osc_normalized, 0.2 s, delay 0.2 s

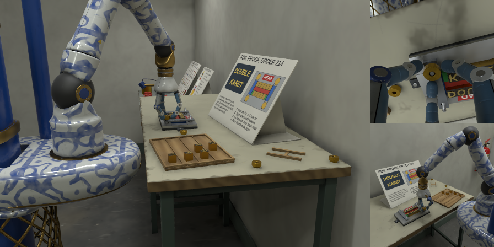R 336 314 51, 0 -1 -100, 70 71 -1, 32, tips 0 -24 146, 20 12 147, -21 12 147. Base. Camera 236 -938 359, 13 96 -26, 99 -14 -2

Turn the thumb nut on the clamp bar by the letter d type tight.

[-0.001, -0.004, 0.004, -0.005, -0.005, 0.673, 0.55, 0.000, 0.000, 0.000, 0.000, 0.000, 0.000, 0.000, 0.000, 0.000, 0.000, 0.000, 0.000]
